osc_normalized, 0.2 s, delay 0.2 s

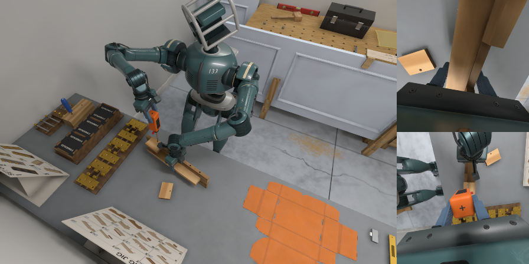R 446 -85 326, -1 20 -98, 100 9 1, 42. L 496 51 61, 3 0 -100, -99 17 -3, 58. Base. Camera 929 385 1067, -54 -26 -80, -46 89 2

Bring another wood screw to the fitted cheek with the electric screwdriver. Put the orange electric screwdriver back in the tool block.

[-0.048, 0.006, 0.026, 0.000, 0.000, 0.000, 0.42, 0.000, 0.000, 0.000, 0.000, 0.000, 0.000, 0.67, 0.000, 0.000, 0.000]
